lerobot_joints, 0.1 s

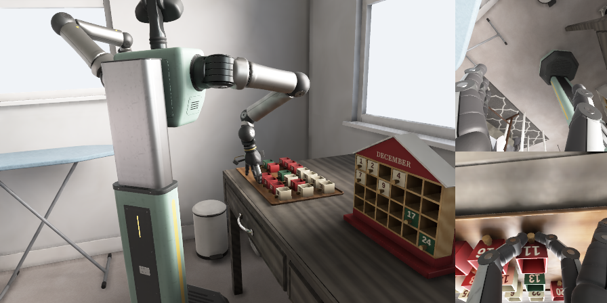R joints 79 43 -119 118 -68 -33 126, 384 -256 803, 11 -17 -98, 78 62 -2, 9, tips 0 -14 145, 23 100 132, 0 13 147, -23 102 129. L joints 8 132 0 125 -70 39 -141, 360 431 1196, 0 0 -100, 0 -100 0, 126, tips 0 76 145, 23 -74 147, 0 -74 147, -23 -74 147. Torso joints 795. Base. Camera -964 -727 1303, 88 41 -24, 41 -91 -5
{"right_j1.pos": 79.1, "right_j2.pos": 43.5, "right_j3.pos": -119.3, "right_j4.pos": 118.1, "right_j5.pos": -68.2, "right_j6.pos": -32.8, "right_j7.pos": 125.7, "right_grip.pos": 7, "right_thumb_x.pos": 0.0, "right_thumb_y.pos": -14.2, "right_thumb_z.pos": 145.5, "right_index_x.pos": 23.0, "right_index_y.pos": 99.6, "right_index_z.pos": 131.9, "right_middle_x.pos": 0.0, "right_middle_y.pos": 12.7, "right_middle_z.pos": 147.2, "right_ring_x.pos": -23.0, "right_ring_y.pos": 102.5, "right_ring_z.pos": 129.2, "left_j1.pos": 8.2, "left_j2.pos": 132.1, "left_j3.pos": 0.1, "left_j4.pos": 125.0, "left_j5.pos": -70.2, "left_j6.pos": 38.8, "left_j7.pos": -141.1, "left_grip.pos": 100, "left_thumb_x.pos": 0.0, "left_thumb_y.pos": 75.7, "left_thumb_z.pos": 144.9, "left_index_x.pos": 23.0, "left_index_y.pos": -74.0, "left_index_z.pos": 146.6, "left_middle_x.pos": 0.0, "left_middle_y.pos": -74.0, "left_middle_z.pos": 146.6, "left_ring_x.pos": -23.0, "left_ring_y.pos": -74.0, "left_ring_z.pos": 146.6, "t1.pos": 795.1, "forward.pos": 0.0, "left.pos": 0.0, "turn_left.pos": 0.0}

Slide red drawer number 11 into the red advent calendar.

{"right_j1.pos": 79.1, "right_j2.pos": 43.5, "right_j3.pos": -119.4, "right_j4.pos": 118.0, "right_j5.pos": -68.2, "right_j6.pos": -32.8, "right_j7.pos": 125.7, "right_grip.pos": 0, "right_thumb_x.pos": 0.0, "right_thumb_y.pos": 1.8, "right_thumb_z.pos": 137.5, "right_index_x.pos": 23.0, "right_index_y.pos": 98.6, "right_index_z.pos": 132.9, "right_middle_x.pos": 0.0, "right_middle_y.pos": -12.3, "right_middle_z.pos": 134.1, "right_ring_x.pos": -23.0, "right_ring_y.pos": 96.5, "right_ring_z.pos": 134.2, "left_j1.pos": 8.2, "left_j2.pos": 132.2, "left_j3.pos": 0.1, "left_j4.pos": 125.0, "left_j5.pos": -70.2, "left_j6.pos": 38.8, "left_j7.pos": -141.1, "left_grip.pos": 100, "left_thumb_x.pos": 0.0, "left_thumb_y.pos": 75.7, "left_thumb_z.pos": 144.9, "left_index_x.pos": 23.0, "left_index_y.pos": -74.0, "left_index_z.pos": 146.6, "left_middle_x.pos": 0.0, "left_middle_y.pos": -74.0, "left_middle_z.pos": 146.6, "left_ring_x.pos": -23.0, "left_ring_y.pos": -74.0, "left_ring_z.pos": 146.6, "t1.pos": 794.9, "forward.pos": 0.0, "left.pos": 0.1, "turn_left.pos": 0.0}
